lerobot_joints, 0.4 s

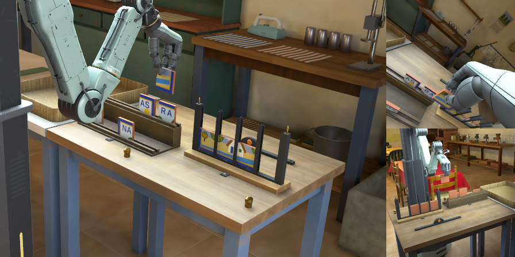R joints 9 14 134 -5 -109 0, 559 -72 284, 3 -5 -100, 97 -22 4, 3, tips 20 43 148, 31 65 150, 8 66 150, -13 52 67. Torso joints 711. Base. Camera -867 -949 718, 83 44 -35, 49 -87 7
{"j1.pos": 8.6, "j2.pos": 14.2, "j3.pos": 133.7, "j4.pos": -4.9, "j5.pos": -108.5, "j6.pos": 0.5, "grip.pos": 3, "thumb_x.pos": 19.9, "thumb_y.pos": 43.2, "thumb_z.pos": 147.7, "index_x.pos": 31.0, "index_y.pos": 65.1, "index_z.pos": 149.9, "middle_x.pos": 8.2, "middle_y.pos": 65.7, "middle_z.pos": 149.5, "ring_x.pos": -13.3, "ring_y.pos": 51.7, "ring_z.pos": 67.2, "t1.pos": 711.5, "forward.pos": 0.0, "left.pos": 0.0, "turn_left.pos": 0.0}

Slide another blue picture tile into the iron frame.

{"j1.pos": 23.7, "j2.pos": 19.3, "j3.pos": 130.4, "j4.pos": 4.8, "j5.pos": -110.3, "j6.pos": -8.0, "grip.pos": 0, "thumb_x.pos": 22.8, "thumb_y.pos": 68.3, "thumb_z.pos": 137.7, "index_x.pos": 28.1, "index_y.pos": 52.6, "index_z.pos": 144.6, "middle_x.pos": 7.2, "middle_y.pos": 53.8, "middle_z.pos": 143.8, "ring_x.pos": -13.3, "ring_y.pos": 51.7, "ring_z.pos": 67.1, "t1.pos": 711.6, "forward.pos": 0.0, "left.pos": 0.0, "turn_left.pos": 0.0}
